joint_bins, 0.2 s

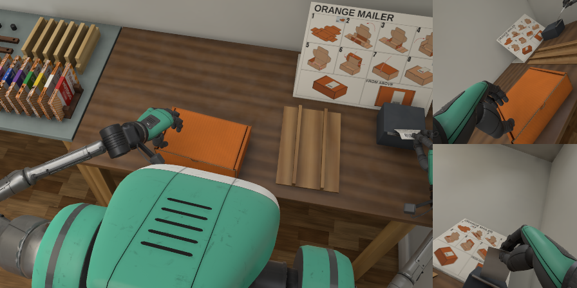R joints 16 27 28 72 127 -50 -92, 585 -472 911, 87 34 -37, 39 0 92, 0, tips 15 44 123, 21 53 125, 5 55 125, -12 54 120, -28 52 110. L joints 36 74 -41 133 40 -46 39, 473 174 906, 25 -11 -96, -87 41 -28, 37, tips 15 -21 124, 21 -73 125, 4 -73 125, -13 -74 122, -27 -75 109. Torso joints 231. Base. Camera -117 -74 1890, 51 11 -85, 20 -98 -1

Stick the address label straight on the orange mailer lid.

121 129 131 139 127 131 135 0 128 133 126 128 126 127 128 127 127 128 128 128 128 128 128 128 128 128 128 128 128 128 99 128 128 128 128 128 128 128 128 128 128 128 128 128 128 128 128 128 128 128
